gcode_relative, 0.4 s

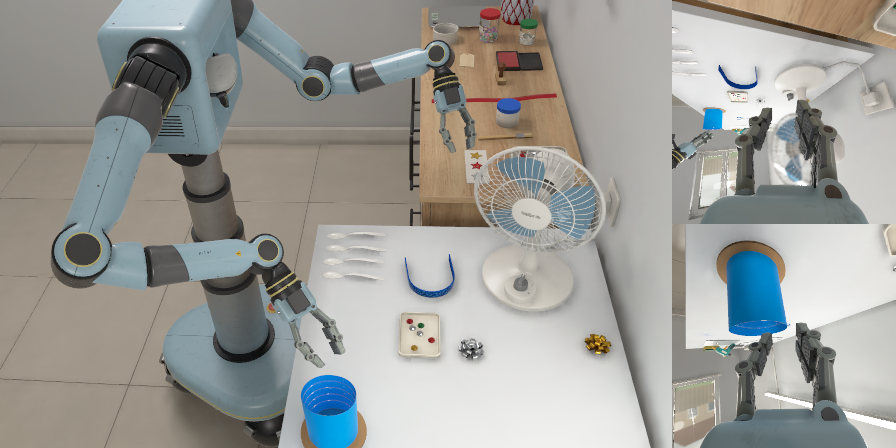R 379 -545 155, 55 -49 -67, 74 66 12, 32. L 645 54 212, 25 -64 -73, 96 25 11, 32. Camera 539 -1317 1180, -12 74 -66, 99 10 -7

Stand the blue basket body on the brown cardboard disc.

T1 G91 G1 X-0.3 Y21.1 Z14.5 A0.0 B0.0 C0.0 S72.0
T2 G91 G1 X0.0 Y-0.2 Z0.0
